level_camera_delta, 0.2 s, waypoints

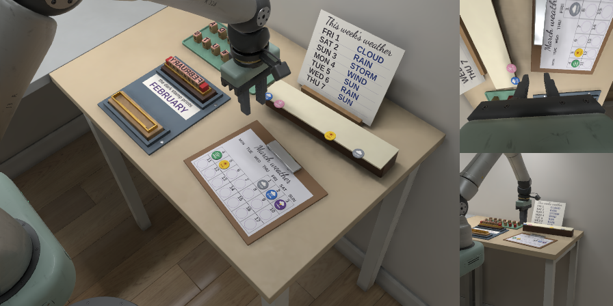R -12 691 665, 0 100 0, -75 0 -66, 31. Camera 1548, -7 79 61, 100 9 0

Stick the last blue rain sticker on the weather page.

R522503534500495500500
